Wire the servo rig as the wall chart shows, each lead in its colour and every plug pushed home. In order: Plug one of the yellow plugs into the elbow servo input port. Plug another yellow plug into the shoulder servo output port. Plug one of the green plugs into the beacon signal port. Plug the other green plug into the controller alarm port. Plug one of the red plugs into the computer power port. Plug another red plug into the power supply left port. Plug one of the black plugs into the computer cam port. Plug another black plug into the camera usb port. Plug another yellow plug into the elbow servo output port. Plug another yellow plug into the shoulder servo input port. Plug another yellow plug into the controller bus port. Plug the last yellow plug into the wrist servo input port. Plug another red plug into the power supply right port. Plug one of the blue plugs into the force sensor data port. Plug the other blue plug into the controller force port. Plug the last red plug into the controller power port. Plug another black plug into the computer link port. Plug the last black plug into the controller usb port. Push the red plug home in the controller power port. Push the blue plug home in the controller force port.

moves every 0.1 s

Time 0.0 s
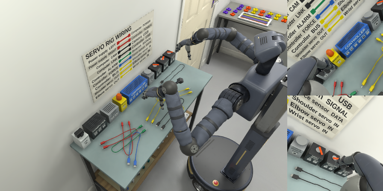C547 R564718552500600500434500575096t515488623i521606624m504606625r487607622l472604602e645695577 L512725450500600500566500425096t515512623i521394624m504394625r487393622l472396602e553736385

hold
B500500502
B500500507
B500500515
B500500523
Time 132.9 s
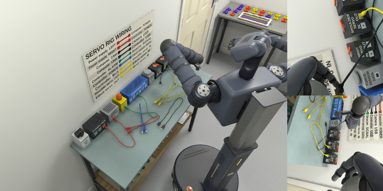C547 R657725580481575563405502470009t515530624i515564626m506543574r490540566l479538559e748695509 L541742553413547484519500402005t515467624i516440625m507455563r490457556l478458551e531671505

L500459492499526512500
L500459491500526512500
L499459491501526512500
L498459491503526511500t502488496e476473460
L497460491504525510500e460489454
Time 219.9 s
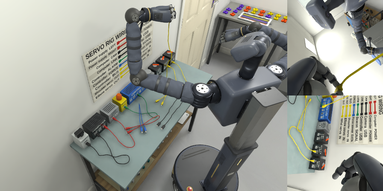C547 R636708576481574564404500472017t515525624i515569625m506543574r490540566l478539560e737693525 L531623509552509585415500552000t516463623i516442624m507455562r490457556l478458551e490690461

hold
hold
hold
hold
hold
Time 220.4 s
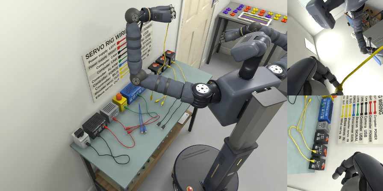C547 R636708576481574564404500472017t515525624i515569625m506543574r490540566l478539560e737693525 L531623509552509585415500552000t516463623i516442624m507455562r490457556l478458551e490690461

hold
hold
hold
hold
hold
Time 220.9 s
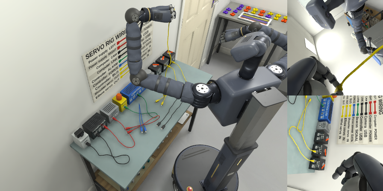C547 R636708576481574564404500472017t515525624i515569625m506543574r490540566l478539560e737693525 L531623509552509585415500552000t516463623i516442624m507455562r490457556l478458551e490690461

hold
hold
hold
hold
hold
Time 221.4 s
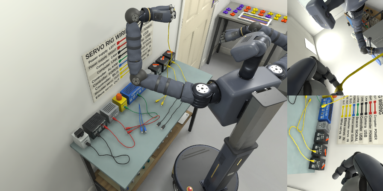C547 R636708576481574564404500472017t515525624i515569625m506543574r490540566l478539560e737693525 L531623509552509585415500552000t516463623i516442624m507455562r490457556l478458551e490690461

hold
hold
hold
hold
hold
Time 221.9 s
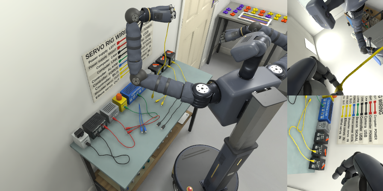C547 R636708576481574564404500472017t515525624i515569625m506543574r490540566l478539560e737693525 L531623509552509585415500552000t516463623i516442624m507455562r490457556l478458551e490690461

hold
hold
hold
hold
hold
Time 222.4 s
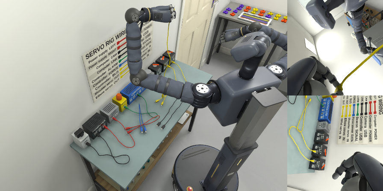C547 R636708576481574564404500472017t515525624i515569625m506543574r490540566l478539560e737693525 L531623509552509585415500552000t516463623i516442624m507455562r490457556l478458551e490690461

hold
hold
hold
hold
hold
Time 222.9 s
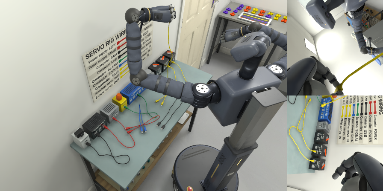C547 R636708576481574564404500472017t515525624i515569625m506543574r490540566l478539560e737693525 L531623509552509585415500552000t516463623i516442624m507455562r490457556l478458551e490690461

Lt503475489i505526487
hold
hold
hold
hold
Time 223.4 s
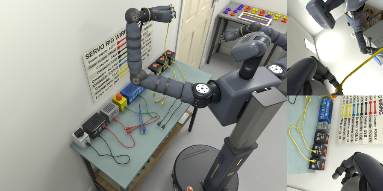C547 R636708576481574564404500472017t515525624i515569625m506543574r490540566l478539560e737693525 L531623509552509585415500552000t516464623i516442624m507455562r490457556l478458551e490690461

hold
hold
hold
hold
hold
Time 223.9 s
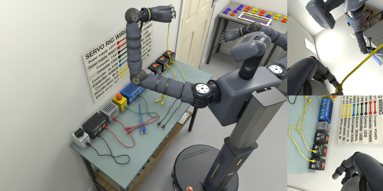C547 R636708576481574564404500472017t515525624i515569625m506543574r490540566l478539560e737693525 L531623509552509585415500552000t516464623i516442624m507455562r490457556l478458551e490690461

hold
hold
hold
hold
hold
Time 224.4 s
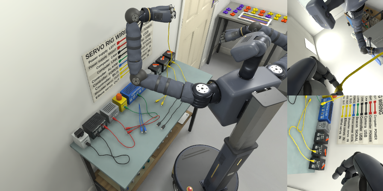C547 R636708576481574564404500472017t515525624i515569625m506543574r490540566l478539560e737693525 L531623509552509585415500552000t516464623i516442624m507455562r490457556l478458551e490690461

hold
hold
hold
hold
hold
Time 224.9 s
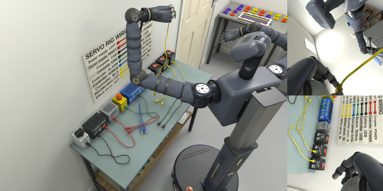C547 R636708576481574564404500472017t515525624i515569625m506543574r490540566l478539560e737693525 L531623509552509585415500552000t516464623i516442624m507455562r490457556l478458551e490690461

hold
hold
hold
Lt502475489
hold
